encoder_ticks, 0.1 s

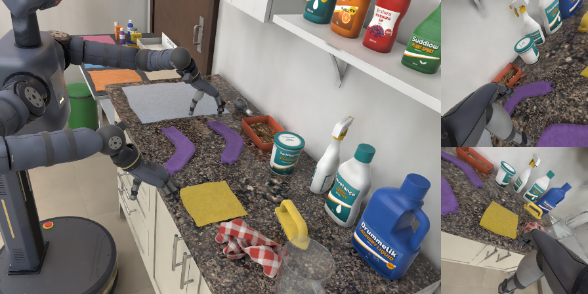R joints 33 103 -34 125 80 -51 33, 434 -405 826, 0 0 -100, 100 4 0, 91, tips 15 -6 124, 21 99 126, 4 100 125, -12 100 122, -28 100 105. L joints 81 10 -63 85 42 -99 62, 614 -10 871, 0 0 -100, -100 -3 0, 91, tips 15 7 124, 21 -99 125, 4 -100 125, -12 -101 122, -28 -100 105. Torso joints 675. Base. Camera 434 -1147 1509, 18 81 -56, 98 -13 12
2429,3221,1659,3473,2957,1469,2422,91,15,-6,124,21,99,126,4,100,125,-12,100,122,-28,100,105,2965,2162,1328,3014,2529,926,2750,91,15,7,124,21,-99,125,4,-100,125,-12,-101,122,-28,-100,105,675,0,0,2048

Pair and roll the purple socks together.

2438,3035,1768,3435,2911,1293,2366,71,15,7,124,21,87,126,4,88,125,-12,88,122,-27,90,109,2959,2188,1333,3006,2518,924,2758,71,15,-6,124,21,-87,125,4,-88,125,-12,-89,122,-27,-90,109,675,0,0,2048
